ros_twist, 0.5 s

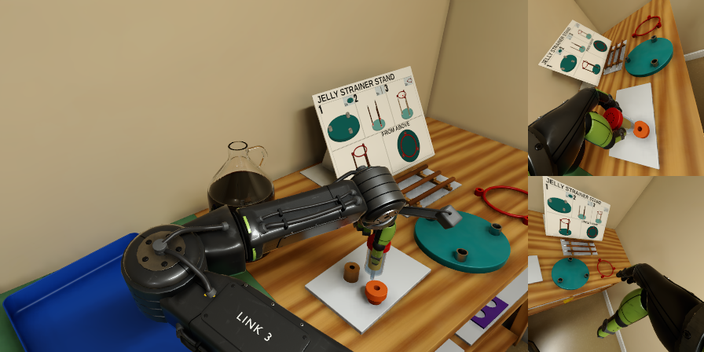R 478 -113 402, 0 0 -100, 100 0 0, 96, tips 15 -12 123, 21 106 124, 4 106 125, -13 107 122, -28 104 102. L 443 234 132, 1 0 -100, -98 19 -1, 27, tips 15 -26 124, 24 -68 125, 6 -68 125, -9 -41 58, -21 -40 52. Base. Camera -123 326 639, 83 18 -53, 19 -98 -3

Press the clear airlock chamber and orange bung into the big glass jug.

right_twist: {linear: {x: 0.000, y: -0.001, z: 0.000}, angular: {x: 0.00, y: 0.00, z: 0.00}}
right_gripper: {position: 0.096}
right_thumb: {thumb_x: 0.000, thumb_y: 0.000, thumb_z: 0.000}
right_index: {index_x: 0.000, index_y: 0.000, index_z: 0.000}
right_middle: {middle_x: 0.000, middle_y: 0.000, middle_z: 0.000}
right_ring: {ring_x: 0.000, ring_y: 0.000, ring_z: 0.000}
right_little: {little_x: 0.000, little_y: 0.000, little_z: 0.000}
left_twist: {linear: {x: -0.016, y: -0.014, z: -0.001}, angular: {x: 0.00, y: 0.01, z: 0.00}}
left_gripper: {position: 0.013}
left_thumb: {thumb_x: 0.000, thumb_y: 0.000, thumb_z: 0.000}
left_index: {index_x: 0.000, index_y: 0.000, index_z: 0.000}
left_middle: {middle_x: 0.000, middle_y: 0.000, middle_z: 0.000}
left_ring: {ring_x: -0.002, ring_y: -0.002, ring_z: -0.001}
left_little: {little_x: -0.001, little_y: -0.003, little_z: -0.003}
cmd_vel: {linear: {x: 0.000, y: 0.000}, angular: {z: 0.000}}
